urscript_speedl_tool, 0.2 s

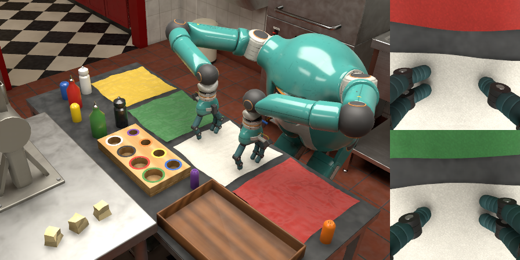R 47 879 1243, 1 100 0, 78 -1 63, 53, tips 0 -36 146, 12 35 147, -12 35 147. L 180 881 1077, -1 100 0, -78 -1 -62, 52, tips 0 35 146, 12 -34 146, -12 -34 146. Base. Camera 902, 0 57 82, 100 0 0

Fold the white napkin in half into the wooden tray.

speedl(in_tool([0.000, -0.001, 0.017, 0.00, 0.00, 0.00]), a=5) # right
rq_move(148) # right
set_thumb([0.000, 0.000, 0.000]) # right
set_index([0.000, 0.000, 0.000]) # right
set_middle([0.000, 0.000, 0.000]) # right
speedl(in_tool([0.000, 0.000, 0.018, 0.00, 0.00, 0.00]), a=5) # left
rq_move(149) # left
set_thumb([0.000, 0.000, 0.000]) # left
set_index([0.000, 0.000, 0.000]) # left
set_middle([0.000, 0.000, 0.000]) # left
set_base([0.000, 0.000, 0.00])
